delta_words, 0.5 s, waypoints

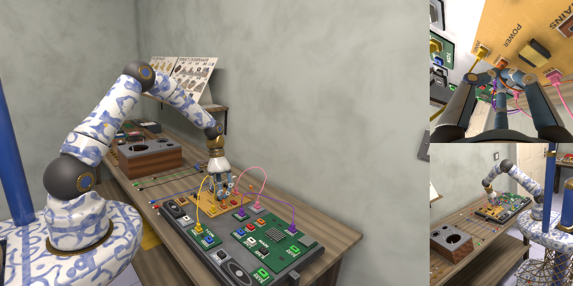R 41 489 807, 15 94 -29, 78 6 62, 1, tips 0 -10 147, 7 3 146, -7 4 146. Base. Camera 588, 1 33 95, 100 -2 0

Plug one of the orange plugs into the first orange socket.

R down 3 tipaway 0 close 1t500503499i499499499m501499499
